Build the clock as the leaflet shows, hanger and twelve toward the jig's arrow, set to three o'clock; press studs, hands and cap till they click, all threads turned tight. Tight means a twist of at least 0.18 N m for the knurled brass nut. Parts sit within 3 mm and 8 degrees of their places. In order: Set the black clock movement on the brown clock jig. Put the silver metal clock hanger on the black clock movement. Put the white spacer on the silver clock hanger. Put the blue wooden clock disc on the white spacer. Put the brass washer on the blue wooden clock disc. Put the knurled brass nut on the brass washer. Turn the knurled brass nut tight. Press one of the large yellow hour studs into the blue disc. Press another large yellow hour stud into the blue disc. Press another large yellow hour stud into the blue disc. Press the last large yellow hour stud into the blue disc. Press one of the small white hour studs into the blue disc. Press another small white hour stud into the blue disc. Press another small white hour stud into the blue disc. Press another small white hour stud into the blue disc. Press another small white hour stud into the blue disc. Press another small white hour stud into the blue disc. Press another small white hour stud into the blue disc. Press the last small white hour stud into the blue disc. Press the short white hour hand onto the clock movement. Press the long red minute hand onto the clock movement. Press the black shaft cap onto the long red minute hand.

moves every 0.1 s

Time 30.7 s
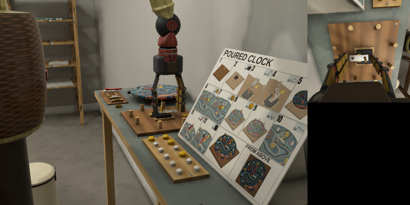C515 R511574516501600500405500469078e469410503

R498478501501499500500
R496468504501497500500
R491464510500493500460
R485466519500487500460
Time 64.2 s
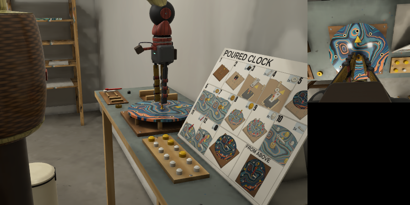C515 R506565515501600500531500405022e461402501

R499503499
R499504499
R499504499
R500504499
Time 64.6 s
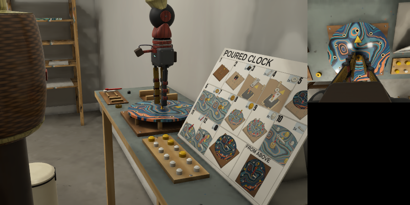C515 R506567515501600500531500405022e462404501

R500503499500500500500
R499503499
R499497499
hold
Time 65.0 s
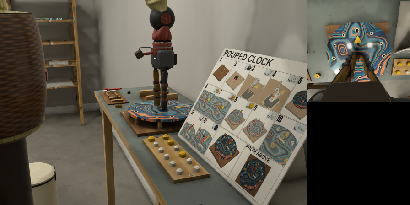C515 R506569515501600500531500405022e463405501

hold
hold
hold
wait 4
R499500499
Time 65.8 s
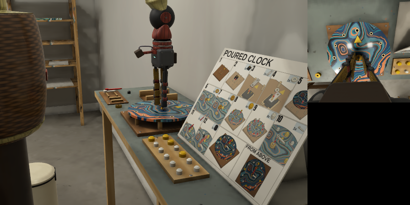C515 R506568515501600500531500405022e462404501

R500502499
R500503499
R499503499
R499503499
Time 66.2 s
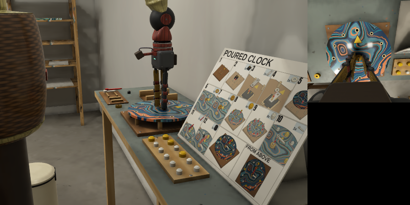C515 R506570515500600500531500405022e463406501

R499503499
hold
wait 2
R499498499500500500511
hold
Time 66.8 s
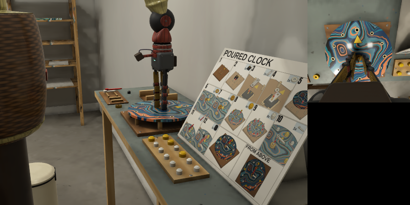C515 R506571515501600500531500405022e463406502

hold
hold
hold
hold
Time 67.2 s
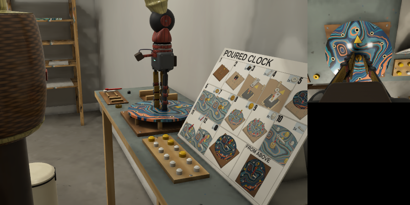C515 R506571515501600500531500405032e463406502

hold
hold
R500494499
R500487499
R498476501500498500500
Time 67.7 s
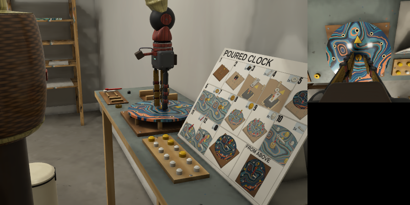C515 R507569515501600500531500405033e463405501

R494468503500496500500
R491467508500492500507
R484474514500487501500
R480486519500483501500
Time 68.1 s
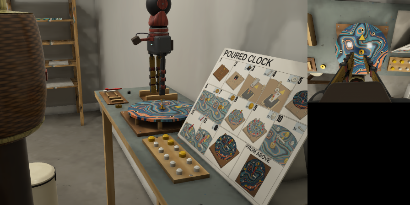C515 R503557518501600500542500409033e457394503

R480497521500482500500
R479505521500482500500
R480507521500482500500
R479507520500481501500
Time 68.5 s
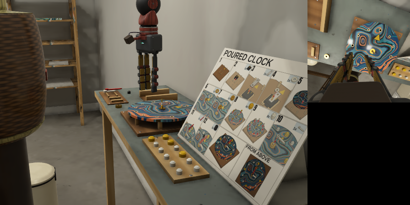C515 R494558527501600500564499423040e453394509

R479507519501481500500
R478507519501482500500
R478508520500482500500
R479508520500482500500
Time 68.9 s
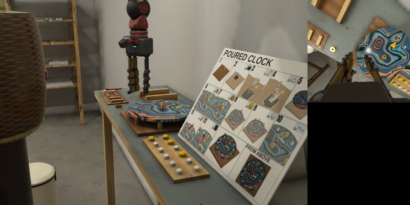C515 R486561535501600500580499440040e450396517

R479508520501482500500
R479507520501482501500
R479507520501481501500
R480508520500481500500
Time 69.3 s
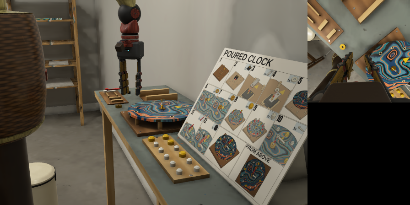C515 R477566545500600500594500467040e446398524

R479508519500482500500
R480508519501483500500
R482507517501484500500
R484507514501486500500
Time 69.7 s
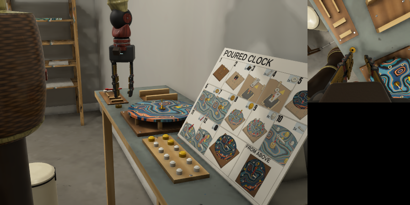C515 R469570553501600500600499492040e442401532

R487507511500489500500
R490507508500492500500
R494507505501495500500
R497505502
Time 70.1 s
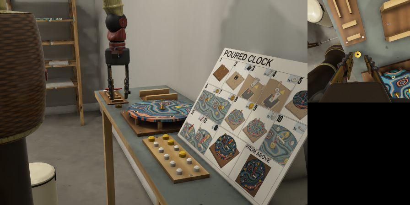C515 R464573558501600500600499505040e440404536

R499502500501499500500
hold
hold
R498507498
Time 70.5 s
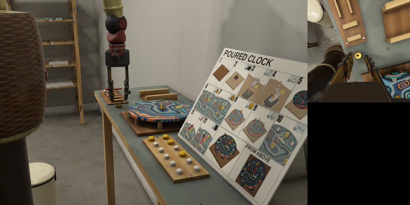C515 R464574558501600500600499506040e440405536

R497515498
R497517498
R499511500500500500474
R499505500
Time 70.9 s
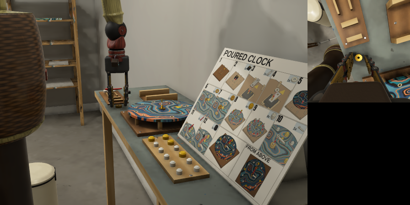C515 R464581558500600500600500506040e442411538

R499501498
R499499498
hold
hold
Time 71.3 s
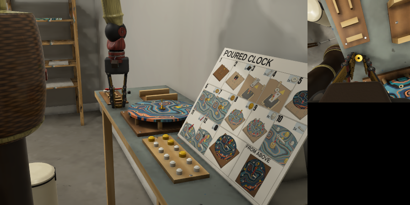C515 R463581558500600500600500506026e442412538

hold
hold
R500497499
R501490498500499500500
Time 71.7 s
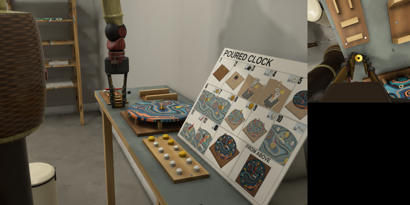C515 R463581558500600500600500506025e442411538

R503483496500497500500
R507480491500493500500
R511481486500489500500
R515484482500485501500
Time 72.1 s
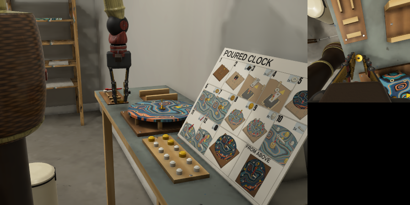C515 R466575555501600500599499515025e443405534

R518486480500483500500
R519487480500482500500
R518488479500481500500
R518488479500481500500
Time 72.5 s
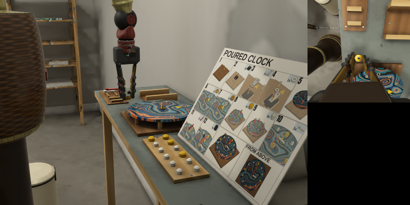C515 R475570547500600501591500540025e447401526

R517489478500481500500
R518489479499481499500
R519489479499481499500
R519488479500481500500
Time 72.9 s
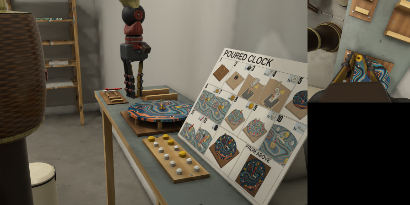C515 R483566538500600500577500564025e450399519

R519488479500481500500
R519488479500481500500
R518488479500481500500
R518488479500482500500
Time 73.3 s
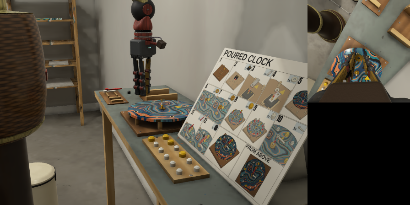C515 R491561530500600500556500583025e453396512

R519489479500482499500
R519489479500481499500
R518490479500481500500
R517490481499483500500
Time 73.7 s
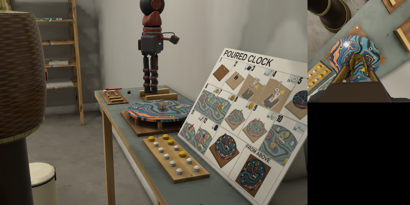C515 R499557522500600501532499595025e455394505

R515492483499485500500
R512494485500487500500
R509497488500490500500
R506501492500494499500
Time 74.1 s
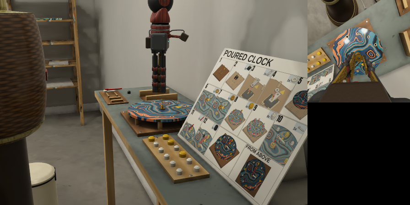C515 R505555516500600500513500599025e457394501

R503505496500497499500
R500504498
hold
R499498499500500500500
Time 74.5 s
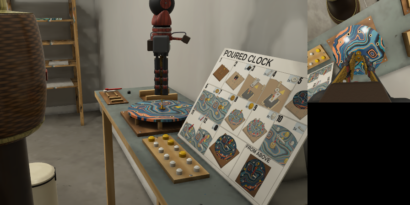C515 R506557515500600500510500599025e458395500

hold
R499499499
R499500499
R500501499
R500503499
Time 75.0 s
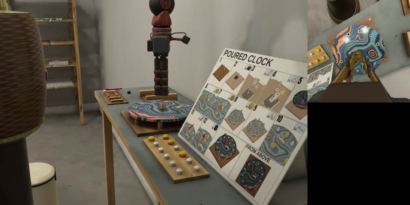C515 R506558515500600500510500599025e459396500

R499504499
R498504499
R499504499
R499504499
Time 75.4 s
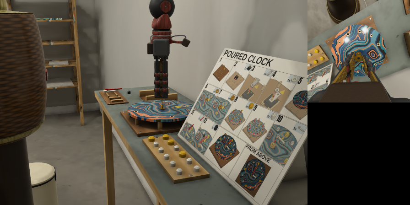C515 R506560515500600500510500599025e460398501

R500504499
R500504499
R500504499
R499504499
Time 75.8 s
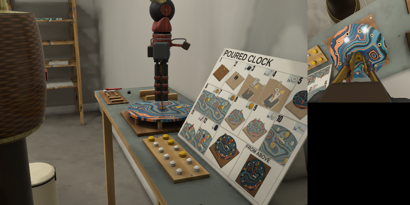C515 R506563515500600500510500599025e461400501

R499504499
R499504499
R499504499
R499504499
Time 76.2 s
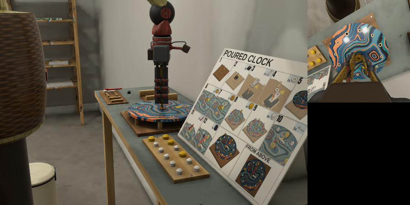C515 R506565515500600500510500599025e461402501

R499504499
R499504499
R499504499
R499504499
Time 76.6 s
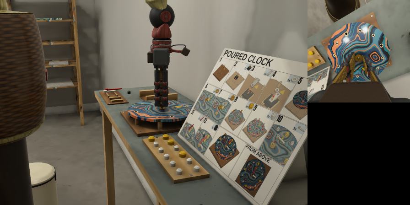C515 R506567515500600500510500599025e462404502

R500503499
R499501499
R499498499
hold
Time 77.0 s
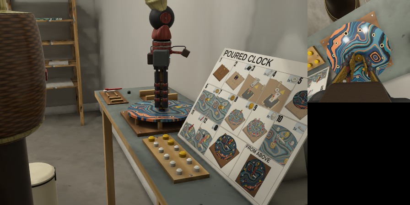C515 R506568515500600500510500599025e463404502

hold
hold
hold
hold
R500498499500522500500
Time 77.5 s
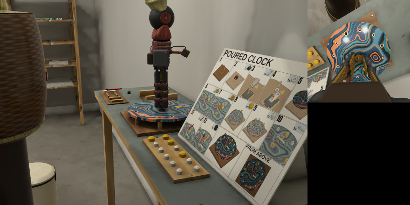C515 R506568515500600500513500599025e463404502

R500498499500545500500
R500498499500555500500
R500498499500555500500
R500498499500556500500
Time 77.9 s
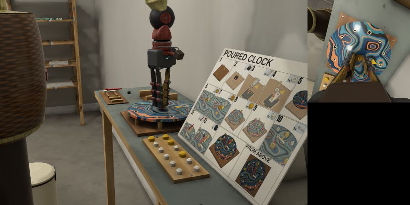C515 R506568515500600500579500561025e463404501

R499498499499556500500
R499498499499556500500
R499499499500556500500
R499499499500556500500
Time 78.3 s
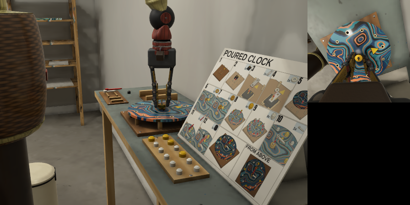C515 R506569515500600500599500485025e463404502

R499498499500556500500
R499499499500556500500
R499499498500556500500
R499499498500556500500
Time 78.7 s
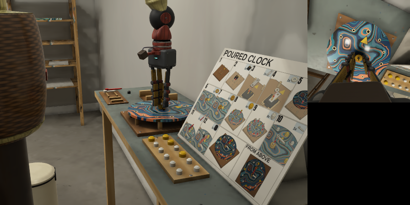C515 R506569514500600500557500418025e463405501

R499499498500555500500
R499499499500555500500
R499499499500556500500
R499499499500556500500
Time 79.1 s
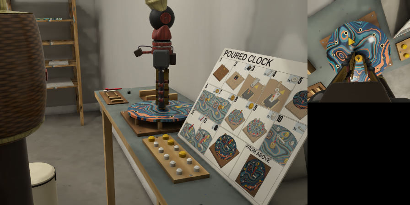C515 R506569515500600500490500400025e463405501

R499499498500556500500
R499499498500556500500
R499499499499556500500
R499499499499556500500
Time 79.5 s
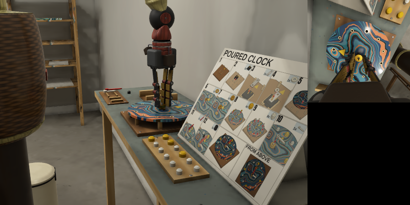C515 R506569515500600500415500447025e463405501

R499499499500556500500
R499499499500556500500
R499499499500556500500
R499499499500556500500
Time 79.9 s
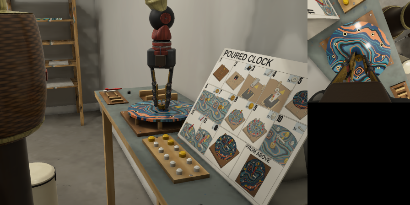C515 R506569515500600500401500515025e463405501

R499499499500556500500
R499499499500556500500
R499499499500552500510
R499499499500533500509
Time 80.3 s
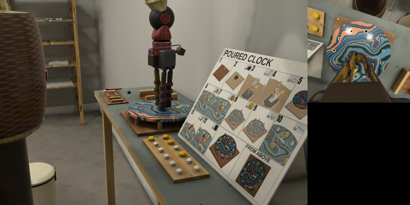C515 R506569515500600500447500584025e463405501

R499499499500513500500
hold
R499498499
hold
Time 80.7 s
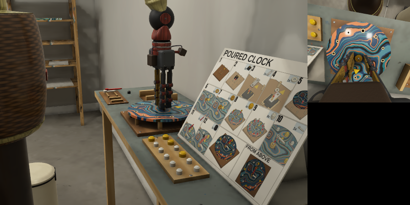C515 R506569515500600500451500587034e463405501

R499498499500496500500
R499498499500477500500
R499498499500457500500
R500498499500446500500
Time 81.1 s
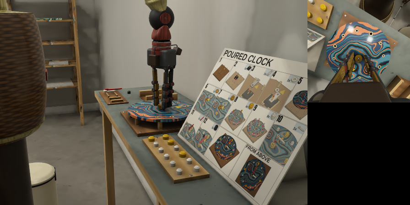C515 R506569514500600500420500560034e463405502

R500499498500443500500
R500499498500443500500
R499498499501444500500
R499498499501444500500
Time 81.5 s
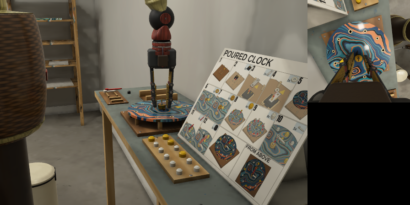C515 R506569514500600500402500482034e463405501

R500498499500443500500
R500499498500443500500
R500498499500443500500
R499498499500444500500
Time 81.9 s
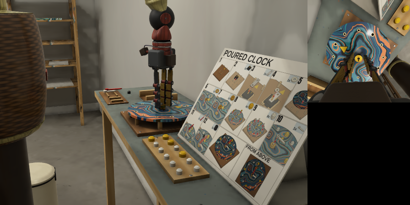C515 R506569514501600500446500416034e463405501

R500498500500444500500
R500499499500443500500
R500499499500443500500
R499499499500444500500
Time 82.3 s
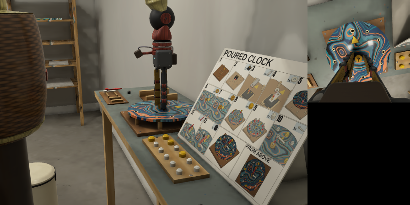C515 R506569514501600500525500403034e463405501

R499498500500444500500
R499498500500443500500
R499498500500443500500
R499499499500443500500
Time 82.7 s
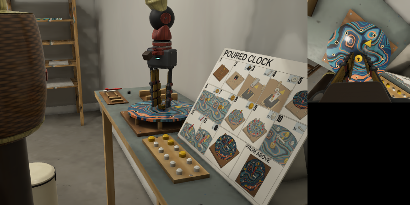C515 R506569515501600500588499452034e463405502

R499499499500444500500
R499498499500444500500
R499498500500443500500
R499498500500443500500
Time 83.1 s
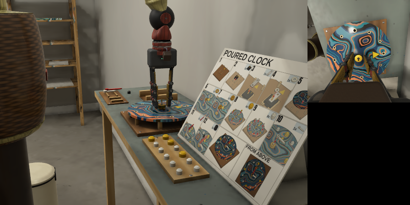C515 R506569515501600500595500532034e463405502

R499499499500444500500
R499499499500444500500
R498499499500443500500
R498498499500443500500
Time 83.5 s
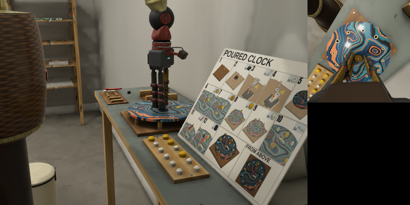C515 R506569515501600500541500591034e463405502

R498498498500447501500
R499498499500466501500
R500498499501487500500
hold
